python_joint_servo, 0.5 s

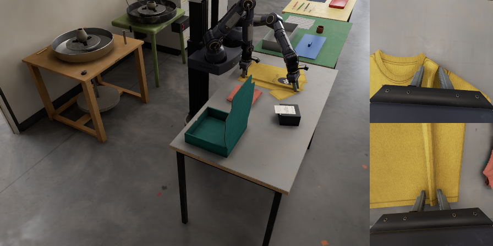R joints -40 49 -21 136 -29 6 53, 277 -100 14, 0 0 -100, 2 -100 0, 28. L joints -22 83 13 47 -54 51 55, 651 -99 17, 35 0 -94, 1 -100 0, 36. Torso joints 533. Base. Camera 956 -1960 1221, -42 64 -65, 85 52 -4
right.servo_j([-0.694, 0.854, -0.361, 2.381, -0.512, 0.102, 0.929])
right.gripper.move(0.028)
left.servo_j([-0.382, 1.453, 0.235, 0.823, -0.947, 0.884, 0.964])
left.gripper.move(0.036)
torso.move(0.533)
base.move(0.000, 0.000, 0.000)

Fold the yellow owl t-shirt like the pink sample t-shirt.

right.servo_j([-0.707, 0.865, -0.349, 2.370, -0.501, 0.103, 0.939])
right.gripper.move(0.014)
left.servo_j([-0.365, 1.445, 0.241, 0.840, -0.955, 0.884, 0.960])
left.gripper.move(0.027)
